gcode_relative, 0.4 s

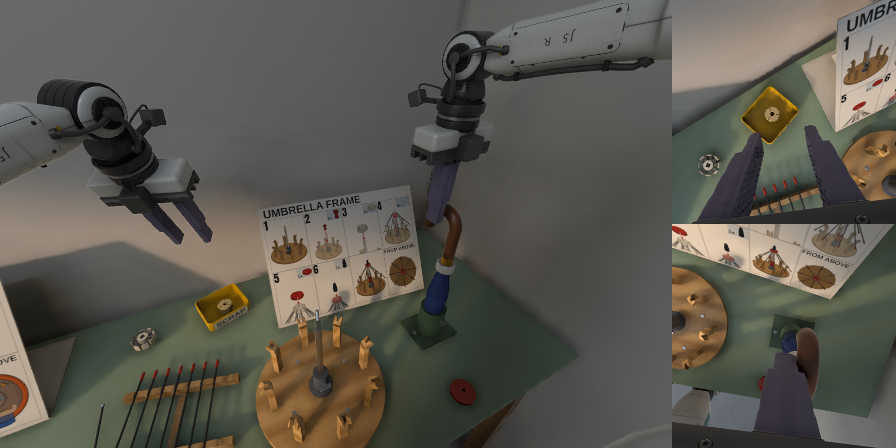R 468 -420 314, 0 1 -100, 1 -100 -1, 0. L 658 -2 286, 28 -22 -94, -45 -89 7, 45. Base. Camera 148 -41 601, 74 -39 -56, -46 -89 0

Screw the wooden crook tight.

T1 G91 G1 X4.9 Y-8.6 Z0.1
